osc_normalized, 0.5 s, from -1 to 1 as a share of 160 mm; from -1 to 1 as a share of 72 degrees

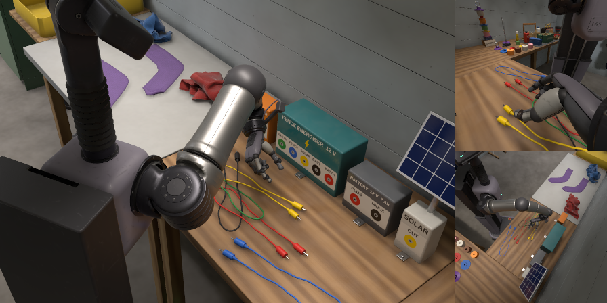R 429 -217 109, -13 -73 -67, -99 17 0, 30, tips 13 9 105, 13 67 105, 5 37 63, -9 34 56. Base. Camera -512 -517 974, 71 32 -63, 42 -91 0

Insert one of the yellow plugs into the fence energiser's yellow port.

[0.081, -0.084, -0.176, 0.000, 0.002, -0.005, 1.00, 0.006, 0.105, -0.022, 0.010, -0.106, -0.028, 0.000, 0.000, -0.006, 0.000, 0.000, -0.006, 0.000, 0.000, 0.000]
